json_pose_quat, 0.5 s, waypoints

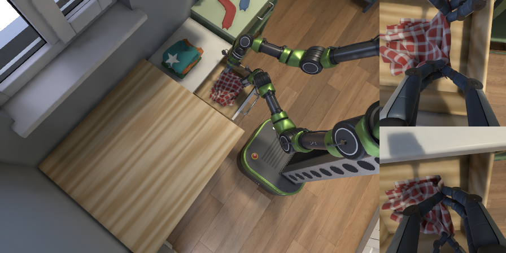R 633 -84 647, 10 1 -99, 0 -100 -1, 0, tips 0 -6 145, 12 6 146, -12 5 146. L 515 -84 648, 42 4 -90, 2 -100 -4, 0, tips 0 6 145, 12 -5 147, -12 -7 145. Base. Camera 391 668 1918, 15 -24 -96, -79 -61 3
{"right": {"position": [0.633, -0.084, 0.647], "rotation": [0.004, -0.999, -0.002, -0.051], "gripper": 0.000, "thumb": [0.000, -0.006, 0.145], "index": [0.012, 0.006, 0.146], "middle": [-0.012, 0.005, 0.146]}, "left": {"position": [0.515, -0.084, 0.648], "rotation": [0.020, -0.976, -0.006, -0.218], "gripper": 0.000, "thumb": [0.000, 0.006, 0.145], "index": [0.012, -0.005, 0.147], "middle": [-0.012, -0.007, 0.145]}, "base": [0.000, 0.000, 0.000]}

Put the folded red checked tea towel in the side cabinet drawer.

{"right": {"position": [0.633, -0.092, 0.636], "rotation": [0.003, -0.999, -0.002, -0.052], "thumb": [0.000, 0.019, 0.129], "index": [0.012, -0.013, 0.136], "middle": [-0.012, -0.015, 0.135]}, "left": {"position": [0.515, -0.092, 0.636], "rotation": [0.019, -0.976, -0.005, -0.218], "thumb": [0.000, -0.019, 0.130], "index": [0.012, 0.016, 0.135], "middle": [-0.012, 0.011, 0.137]}}
